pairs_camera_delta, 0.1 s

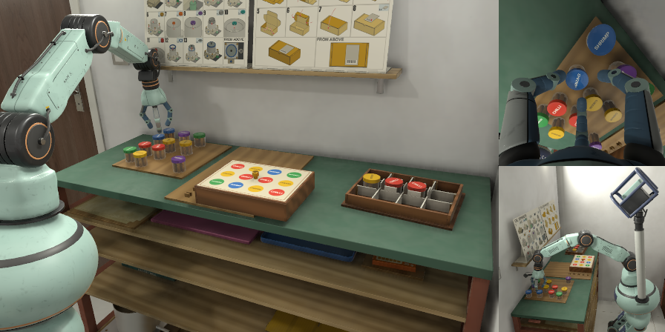R -341 -153 1604, 8 88 47, 95 7 -30, 55, tips 0 -36 146, 31 18 147, -31 18 147. Base. Camera 535, -5 -93 -37

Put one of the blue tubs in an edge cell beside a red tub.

position x=+0 y=+3 z=+2 rotation rx=+0.1 ry=+0.0 rz=+0.0 grip=-1 thumb thumb_x=+0 thumb_y=-1 thumb_z=+1 index index_x=+0 index_y=+0 index_z=+0 middle middle_x=+0 middle_y=+0 middle_z=+0
